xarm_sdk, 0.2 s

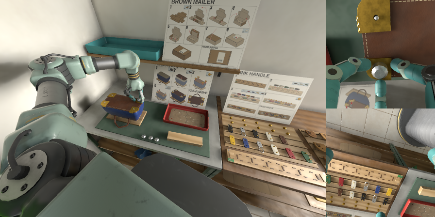R 330 -350 1117, 0 0 -100, 0 100 0, 142, tips 0 -82 147, 71 41 146, -71 41 146. L 459 432 957, 0 0 -100, -67 74 0, 34, tips 0 26 146, 22 -12 146, -21 -12 147. Base. Camera 94 41 1407, 59 35 -72, 50 -86 0
right.set_servo_cartesian([329.6, -349.6, 1117.3, 179.8, 0.1, 180.0])
right.set_gripper_position(850)
right.move_thumb(0.0, -82.4, 146.9)
right.move_index(71.1, 41.1, 146.3)
right.move_middle(-71.1, 41.4, 146.3)
left.set_servo_cartesian([458.8, 432.3, 956.8, -180.0, -0.1, -138.1])
left.set_gripper_position(204)
left.move_thumb(0.0, 25.6, 146.3)
left.move_index(21.6, -12.4, 146.5)
left.move_middle(-21.4, -12.1, 146.6)
base.move(0.0, 0.0, 0.0)

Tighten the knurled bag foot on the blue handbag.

right.set_servo_cartesian([329.7, -349.9, 1117.0, 179.8, 0.1, 180.0])
right.move_thumb(0.0, -82.3, 146.9)
right.move_index(70.8, 41.1, 146.2)
right.move_middle(-71.0, 41.4, 146.3)
left.set_servo_cartesian([458.6, 432.9, 956.4, -180.1, -0.1, -98.6])
left.move_thumb(0.0, 25.7, 146.3)
left.move_index(21.0, -13.0, 146.6)
left.move_middle(-21.4, -12.3, 146.6)
